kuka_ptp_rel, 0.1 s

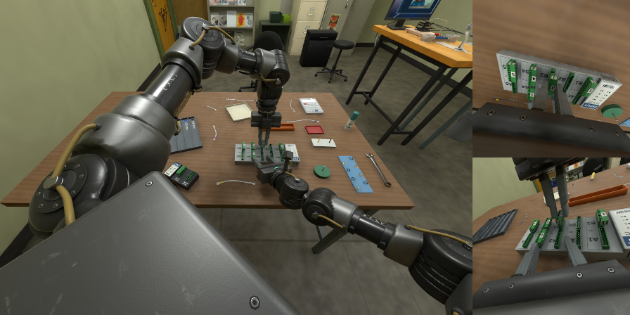R joints 68 -6 -106 84 6 -32 -96, 502 281 42, 44 84 -32, 86 -50 -11, 50. L joints 105 32 -125 75 -70 34 -8, 567 326 66, -19 -16 -97, 65 -76 0, 14. Torso joints 675. Camera 104 52 550, 49 45 -74, 68 -74 0

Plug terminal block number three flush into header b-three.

R: GRIP(49.8)
L: PTP_REL {A1 0.23, A2 -0.04, A3 -0.53, A4 0.19, A5 0.51, A6 0.24, A7 0.26}
L: GRIP(0.0)
